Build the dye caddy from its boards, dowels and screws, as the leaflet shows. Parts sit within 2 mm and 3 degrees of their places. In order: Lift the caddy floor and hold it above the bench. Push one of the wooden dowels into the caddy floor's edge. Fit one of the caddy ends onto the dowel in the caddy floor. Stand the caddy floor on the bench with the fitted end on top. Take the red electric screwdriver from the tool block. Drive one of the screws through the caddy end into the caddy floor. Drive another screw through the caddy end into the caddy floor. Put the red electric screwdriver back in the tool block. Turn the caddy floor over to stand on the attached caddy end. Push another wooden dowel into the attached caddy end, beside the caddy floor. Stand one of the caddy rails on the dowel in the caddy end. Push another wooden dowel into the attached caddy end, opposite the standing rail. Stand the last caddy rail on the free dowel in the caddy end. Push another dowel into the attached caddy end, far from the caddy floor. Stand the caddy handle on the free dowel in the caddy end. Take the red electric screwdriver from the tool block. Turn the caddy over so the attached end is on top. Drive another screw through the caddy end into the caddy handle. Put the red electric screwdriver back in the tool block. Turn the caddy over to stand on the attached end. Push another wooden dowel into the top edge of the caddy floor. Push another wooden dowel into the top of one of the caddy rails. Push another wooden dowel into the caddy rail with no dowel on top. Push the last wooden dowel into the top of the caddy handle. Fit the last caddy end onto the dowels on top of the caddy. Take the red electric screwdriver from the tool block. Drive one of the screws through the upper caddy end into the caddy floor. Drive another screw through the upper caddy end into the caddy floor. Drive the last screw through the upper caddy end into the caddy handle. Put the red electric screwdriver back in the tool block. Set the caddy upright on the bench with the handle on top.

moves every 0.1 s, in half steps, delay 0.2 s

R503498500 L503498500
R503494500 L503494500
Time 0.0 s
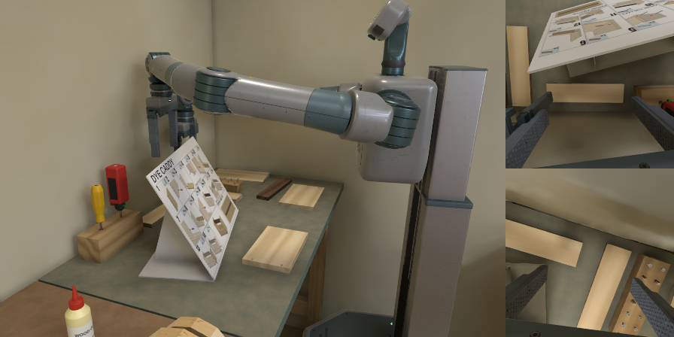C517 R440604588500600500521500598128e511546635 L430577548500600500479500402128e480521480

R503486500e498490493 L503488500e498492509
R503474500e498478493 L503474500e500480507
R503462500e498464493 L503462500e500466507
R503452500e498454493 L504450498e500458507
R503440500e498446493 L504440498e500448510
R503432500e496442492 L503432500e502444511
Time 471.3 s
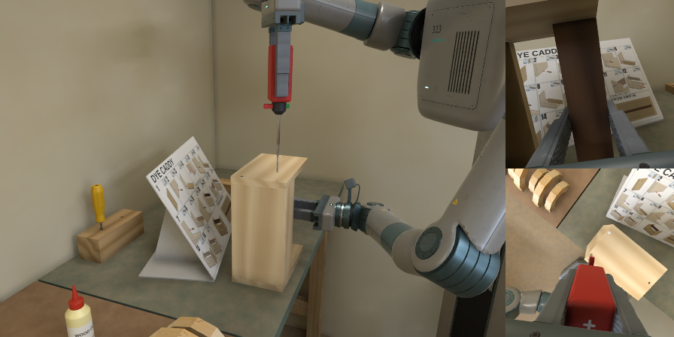C517 R513520444501600500484501599042e508460529 L513600492406500534534500594050e582578388

hold
hold
R503496500
R503498500
R502508501
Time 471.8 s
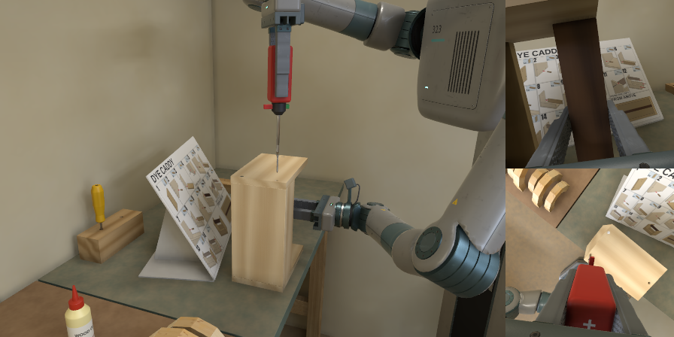C517 R513521445501600500484501599042e508460529 L513600492406500534534500594050e582578388

R502518501502498501500
R502528501
R503530500
R503530500
R503526500
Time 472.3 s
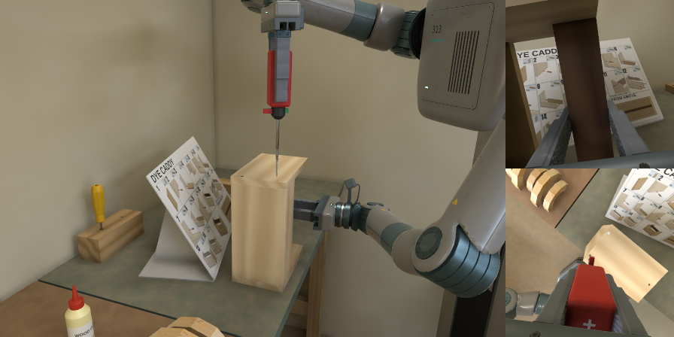C517 R512524445501600500483500599042e508462529 L513600492406500534534500594050e582578388

hold
hold
R503498500
hold
hold
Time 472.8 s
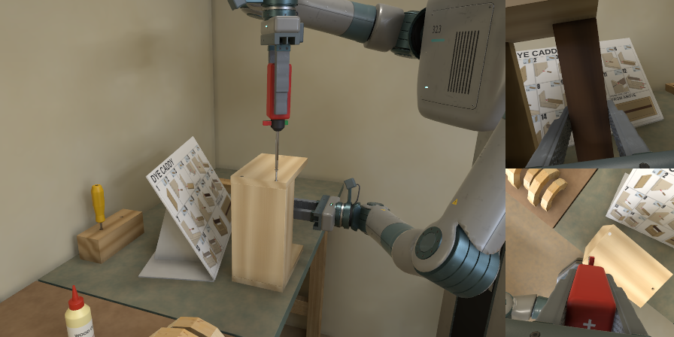C517 R512529445501600500483500599042e507465529 L513600492406500535535500594050e582578388

R503498502
hold
R503498502
hold
R503498500
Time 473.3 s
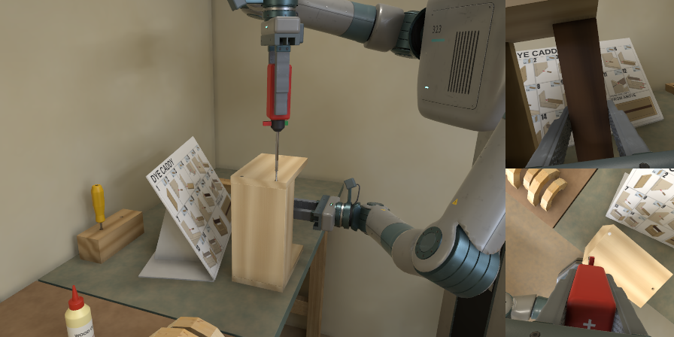C517 R512529445501600500483500599042e507465529 L513600492406500535535500594050e582578388

hold
hold
hold
R503502500
R503508500
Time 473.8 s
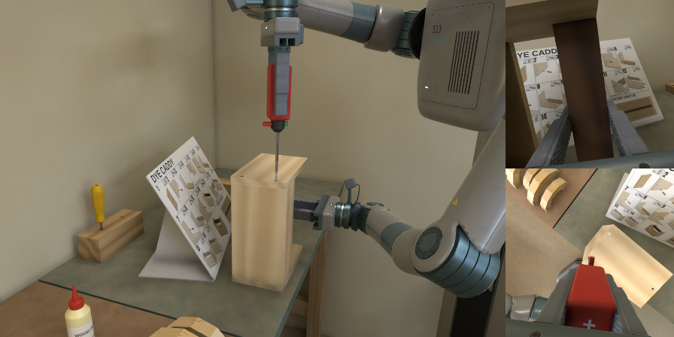C517 R512530445501600500483500599042e507465529 L513600492406500535535500594050e582578388

R503512500
R504518501
R503522502
R502528501
R502532501501502498500
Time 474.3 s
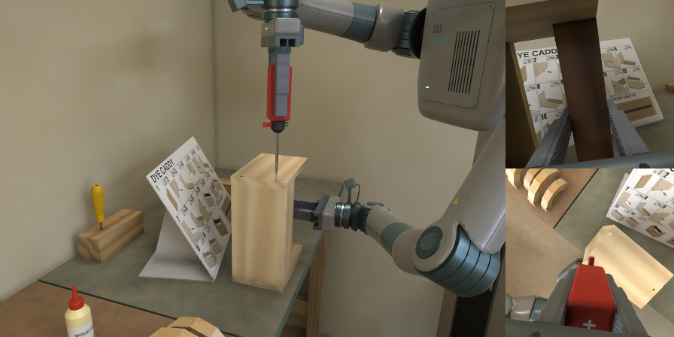C517 R513530445500600500483500599042e507466529 L513600492406500535535500594050e582578388

R502534501
R502536501
hold
hold
hold
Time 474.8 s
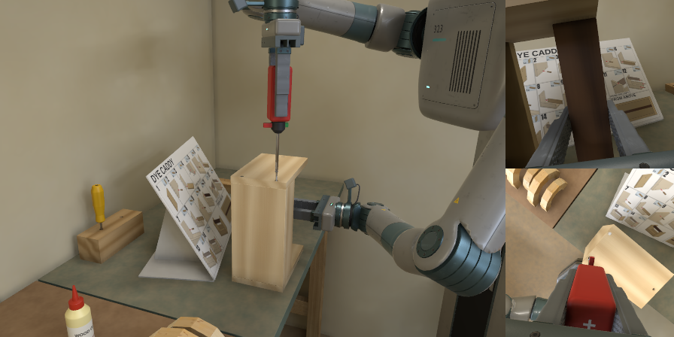C517 R513530445500600500483500599042e507466529 L513600492406500535535500594050e582578387

R502534501 L501498498502500501500
R502536501
hold
hold
hold
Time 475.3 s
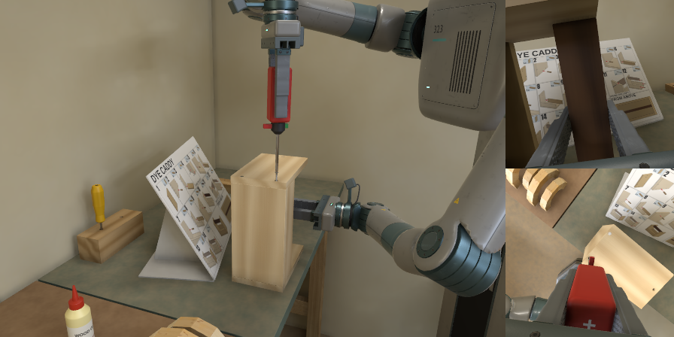C517 R513531445500600500483500599042e507466529 L513600492406500535535500594050e582578387

R503534500
R503536500
hold
hold
R502534501
